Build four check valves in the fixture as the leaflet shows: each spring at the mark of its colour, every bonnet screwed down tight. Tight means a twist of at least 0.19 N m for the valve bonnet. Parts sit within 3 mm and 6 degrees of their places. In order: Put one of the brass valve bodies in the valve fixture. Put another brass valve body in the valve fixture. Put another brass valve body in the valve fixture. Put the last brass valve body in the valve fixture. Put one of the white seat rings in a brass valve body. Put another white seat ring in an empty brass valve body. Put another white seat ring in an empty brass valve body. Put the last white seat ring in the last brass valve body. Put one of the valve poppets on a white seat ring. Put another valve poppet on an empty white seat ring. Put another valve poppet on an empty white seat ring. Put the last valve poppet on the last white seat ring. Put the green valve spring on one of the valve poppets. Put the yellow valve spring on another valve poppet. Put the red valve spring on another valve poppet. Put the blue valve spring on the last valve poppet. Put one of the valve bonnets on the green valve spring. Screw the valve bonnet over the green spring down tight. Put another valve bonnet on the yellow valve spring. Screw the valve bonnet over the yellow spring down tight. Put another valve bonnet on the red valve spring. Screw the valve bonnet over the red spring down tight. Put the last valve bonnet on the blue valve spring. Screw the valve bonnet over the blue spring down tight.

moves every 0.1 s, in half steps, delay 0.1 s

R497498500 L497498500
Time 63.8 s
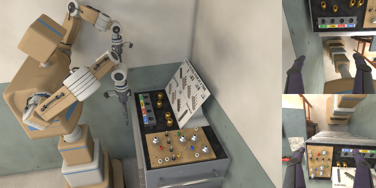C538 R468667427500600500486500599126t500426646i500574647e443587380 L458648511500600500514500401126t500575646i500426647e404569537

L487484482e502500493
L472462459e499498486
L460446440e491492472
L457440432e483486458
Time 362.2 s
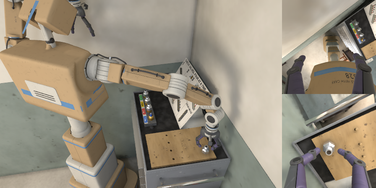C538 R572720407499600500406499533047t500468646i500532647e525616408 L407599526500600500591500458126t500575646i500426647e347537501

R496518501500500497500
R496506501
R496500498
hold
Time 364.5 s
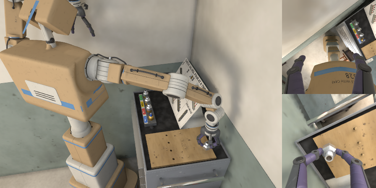C538 R573716407501600500406500533029t500477645i500523646e524613406 L407599526500600500591500458126t500575646i500426647e347537501

hold
R494492502500496500500
R486478508500474500500
R474462519500448500500
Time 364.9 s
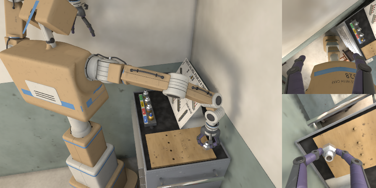C538 R572716407500600500405500532029t500477645i500523646e525613406 L407599527500600500591500458126t500575646i500426647e347537501

R455458533500420500500
R438462551500398500500
R428470561501388502500
R426476565501386502500
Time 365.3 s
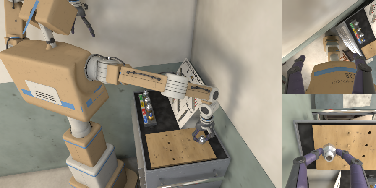C538 R565709414500600500402500481029t500477645i500523646e522608397 L407599526500600500591500458126t500575646i500426647e347537501

R427484562501388502500
R425488563501388502500
R423490565500386500500
R427490562500390500500
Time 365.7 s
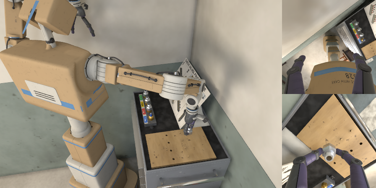C538 R550706427500600500447500415029t500477645i500523646e520605394 L407599527500600500591500458126t500575646i500426647e347537501

R425492563500386503500
R426492565500388503500
R426494565501390502500
R426496565501388502500
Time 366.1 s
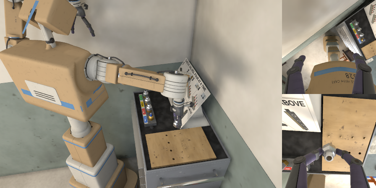C538 R535705441500600500524500403029t500477645i500523646e522606398 L407599526500600500591500458126t500575646i500426647e347537501

R427496562500388500500
R427496562500388500500
R425498563501390502500e519524568
R425500566500388503500e517524580
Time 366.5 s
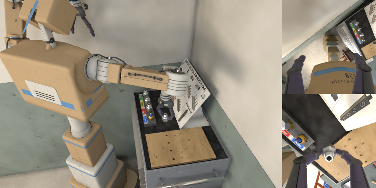C538 R521705454501600500587499450029t500477645i500523646e525611407 L407599526500600500591500458126t500575646i500426647e348537501

R431500564500392500500e513520585
R432504556500402500500e508516584
R445506543500440500500
R460508530501476502500
